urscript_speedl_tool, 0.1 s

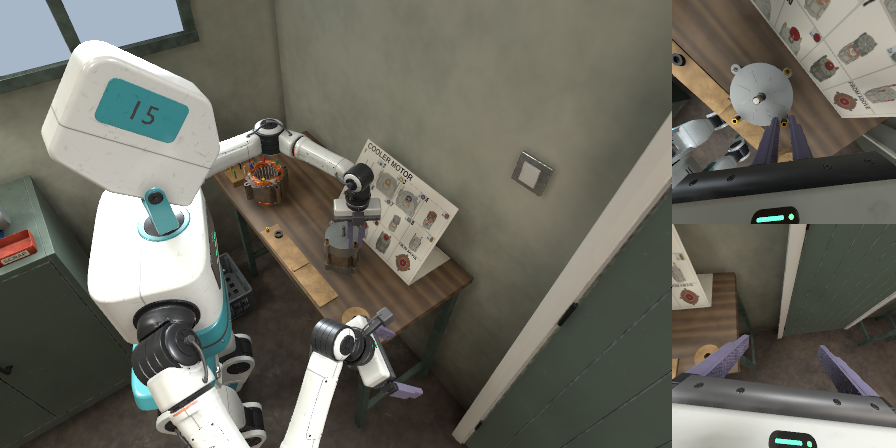R 144 869 390, 58 79 19, 32 0 -95, 128. L 60 961 811, 0 100 0, 100 0 4, 18. Camera 1891, 0 73 68, 100 0 0

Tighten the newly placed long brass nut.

speedl(in_tool([0.000, 0.000, 0.000, 0.00, 0.00, 0.00]), a=5) # right
rq_move(0) # right
speedl(in_tool([-0.001, 0.000, 0.000, 0.00, 0.04, -0.94]), a=5) # left
rq_move(219) # left
